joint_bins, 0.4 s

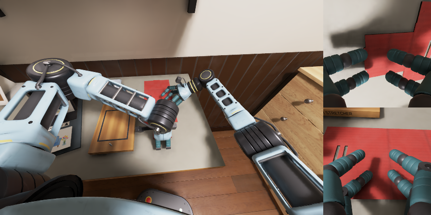R joints 63 0 -47 41 97 -82 6, 545 93 31, -25 80 -55, 94 33 4, 34, tips 19 -25 131, 19 25 131, -19 25 131, -19 -15 129. L joints 94 31 -101 130 -107 88 119, 359 73 11, 25 8 -97, 91 32 26, 23, tips 19 20 109, 19 -19 109, -19 -19 109, -19 20 109. Torso joints 675. Base. Head 13 50. Camera 129 18 471, 63 15 -76, 23 -97 0

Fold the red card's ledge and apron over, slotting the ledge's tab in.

118 148 120 167 125 158 174 79 128 128 128 128 128 128 128 128 128 128 123 129 128 128 129 129 129 129 129 52 128 128 128 128 128 128 128 128 128 128 128 128 127 128 128 128 128 128
